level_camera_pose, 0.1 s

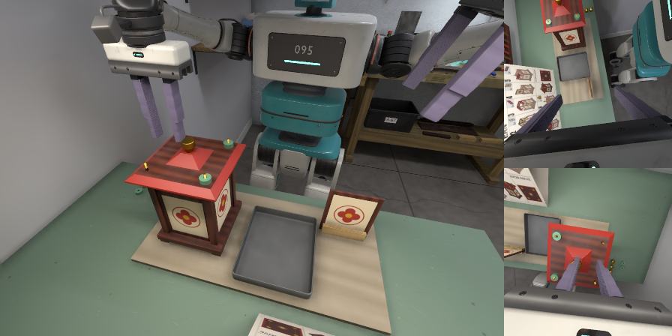R -169 240 416, 0 100 1, -96 0 26, 41. L 281 143 378, -30 95 9, 29 0 96, 128. Base. Camera 552, 0 62 78, 100 -1 0
R458560354500600501404500526041 L570536344470595509529500596128 B500500500

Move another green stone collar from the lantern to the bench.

R469561344500600500404500526041
